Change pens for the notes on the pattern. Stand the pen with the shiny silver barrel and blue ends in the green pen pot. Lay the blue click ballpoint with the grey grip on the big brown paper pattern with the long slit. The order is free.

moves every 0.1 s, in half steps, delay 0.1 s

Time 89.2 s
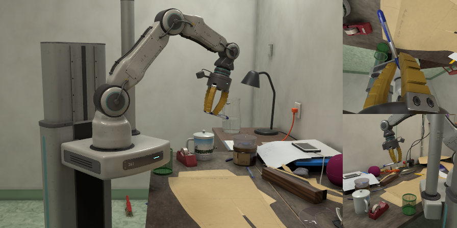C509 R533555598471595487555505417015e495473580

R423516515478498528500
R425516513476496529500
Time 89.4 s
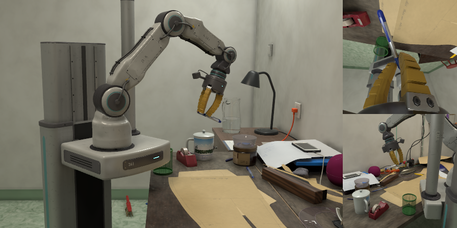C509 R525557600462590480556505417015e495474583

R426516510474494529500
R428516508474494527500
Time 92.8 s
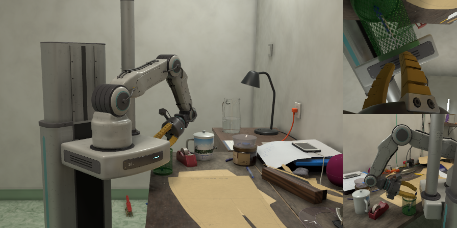C509 R482589609446537425576484437027e493512624

hold
hold
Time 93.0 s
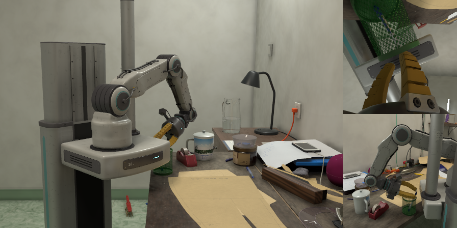C509 R482589609446537425576484437027e493512624

R513484511502500500503
R529466526506502500505
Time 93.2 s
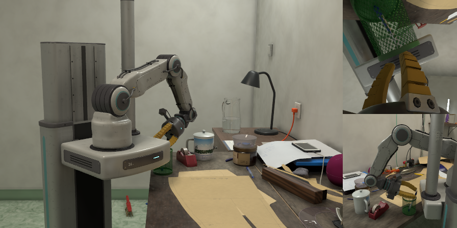C509 R482589609446537425576484437027e493512624

R548460525517504504500
R560460518528504505503
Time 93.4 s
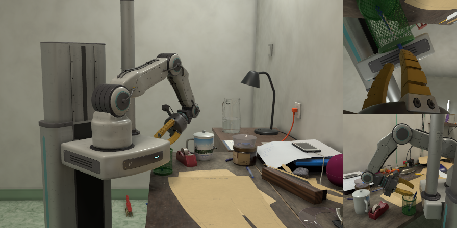C509 R486585613445540427576486436033e493511623

R564466509534504504500
R563472503536502503500
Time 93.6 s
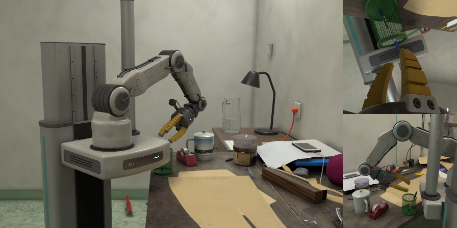C509 R493581615443547433575495434035e496507619

R564482498537500501500
R567488497537498499500
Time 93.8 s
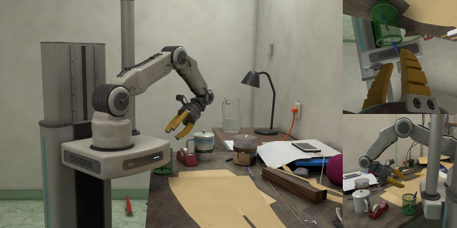C509 R500578615442555440574505433035e499504615

R569496495536498497500
R572500492536496495500
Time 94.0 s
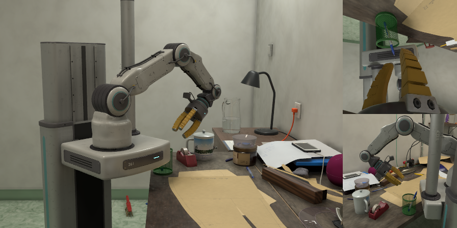C509 R508577615443563448575514435035e501501610

R574508492537494493500
R576512489536492489500
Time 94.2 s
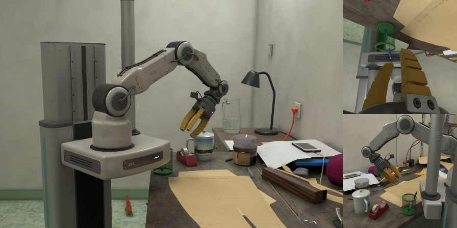C509 R516578614445571456576521438035e504499606

R578516489534492487500
R580518488531490486500
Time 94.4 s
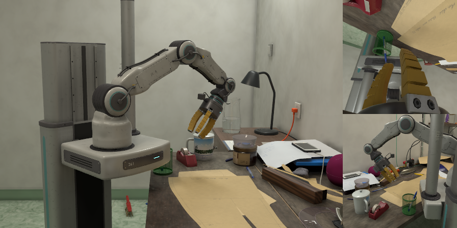C509 R524579613449578465578526443035e507498602

R581520488531488486500
R581520488531484482500
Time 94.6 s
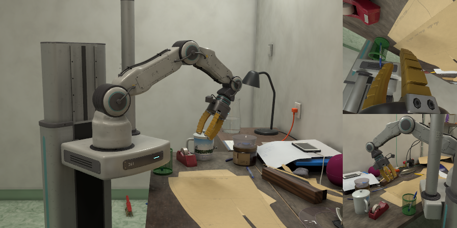C509 R533581611454584472582528450035e509499598

R580520488528484481500
R580518488526482479500
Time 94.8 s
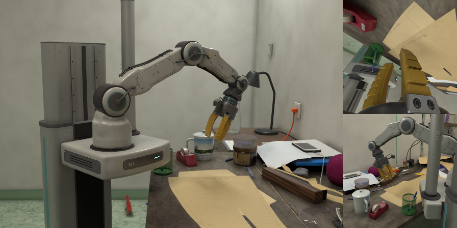C509 R542583610461590479586528458035e512499594

R580518488524480480500
R580518488521480478500
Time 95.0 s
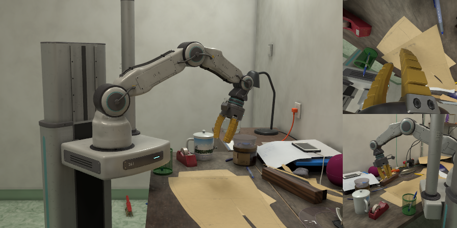C509 R551585608469594485591524466035e514500591

R580524488521480476500
R578534489518478475500
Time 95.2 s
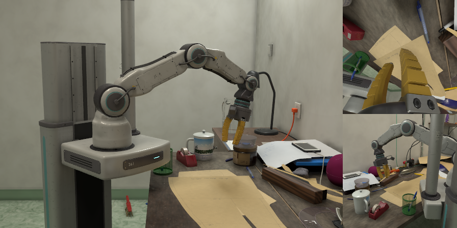C509 R559588607478597490595519475035e516502589

R574550490516478475500
R568562491513480476500
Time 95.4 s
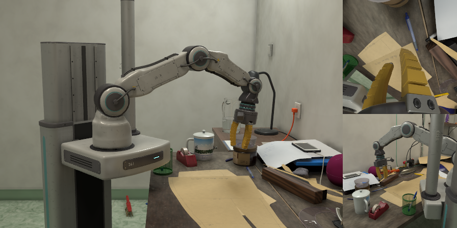C509 R568592605487599495598512484035e518504587

R552566495510484481500
R534558496505488486500
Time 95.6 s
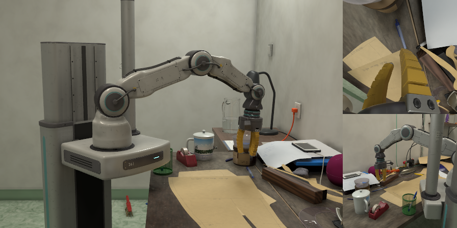C509 R575599605495600498600505491035e520508585

R516536498502494493500
hold
